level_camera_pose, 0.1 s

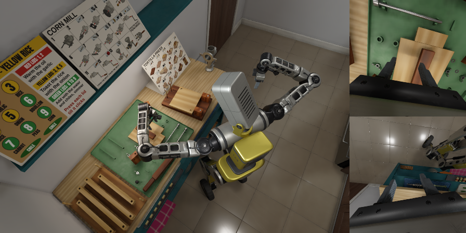R 445 1062 834, 0 100 0, -24 0 -97, 63. L -264 1184 617, 8 100 -4, -54 1 -84, 60. Base. Camera 1279, -8 87 49, 100 9 0
R611766459500600500476500403063 L434796404508600496446501416060 B500500500

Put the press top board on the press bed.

L424797398501600499445500416060
